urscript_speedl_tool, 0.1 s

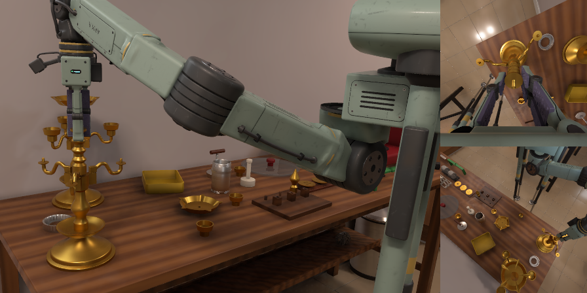R -277 188 826, 0 100 0, -27 0 96, 30. Base. Camera 467, 1 24 97, 100 -6 0

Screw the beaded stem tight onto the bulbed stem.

speedl(in_tool([0.000, 0.000, 0.000, 0.01, -0.01, 2.08]), a=5)
rq_move(224)
set_base([0.000, 0.000, 0.00])
